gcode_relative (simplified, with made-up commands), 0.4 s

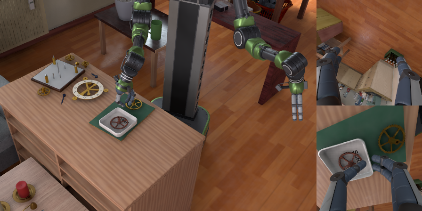R 611 -96 889, -5 3 -100, -89 46 6, 12, tips 0 -15 144, 12 14 145, -12 14 145. L 532 685 1057, 33 34 -88, -94 6 -33, 126, tips 0 75 145, 12 -74 147, -12 -74 147. Base. Camera 1811 481 2073, -71 -24 -67, -36 93 4

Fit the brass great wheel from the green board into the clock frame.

T1 G91 G1 X-68.0 Y5.1 Z-0.9 A0.0 B0.0 C0.0 S15.0
T1 M100 (thumb) 0.0 -2.7 1.8
T1 M100 (index) 0.0 2.8 1.8
T1 M100 (middle) 0.0 3.0 1.8
T2 G91 G1 X-0.3 Y-0.2 Z0.2
